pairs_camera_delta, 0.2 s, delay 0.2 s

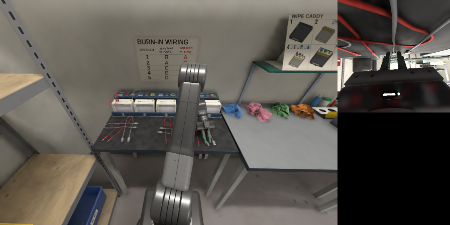R 233 173 763, 13 96 -24, 99 -10 13, 18. Base. Head 3 38. Camera 623, 0 -79 -62

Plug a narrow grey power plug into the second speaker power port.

position x=-6 y=-4 z=-3 rotation rx=+0.7 ry=+0.0 rz=+0.0 grip=-18 | base forward=+0 left=+0 turn_left=+0.0
